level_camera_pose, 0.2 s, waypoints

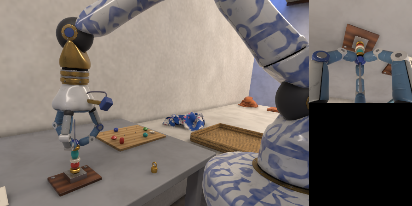R -177 186 418, -1 100 -1, -82 -1 -57, 17, tips 0 -17 132, 14 8 131, -15 7 132. Base. Camera 272, 1 16 99, 100 -7 0
R456546355499600499418499443017t500500500i500500500m500500500 B500500500

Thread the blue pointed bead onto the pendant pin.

Rt500499500i501500500m499500500
